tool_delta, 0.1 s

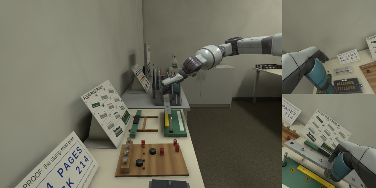R 145 326 1038, -15 99 2, -98 -15 10, 12, tips 21 37 153, 23 84 154, 9 55 79. L 110 -110 402, 0 100 0, 98 0 20, 119, tips 22 14 152, 30 -130 154, 6 -130 154. Camera 479, -1 26 96, 100 4 0

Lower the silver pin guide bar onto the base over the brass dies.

R498481500501499501488t502518495i503484496m500500500 L500500500500500500500
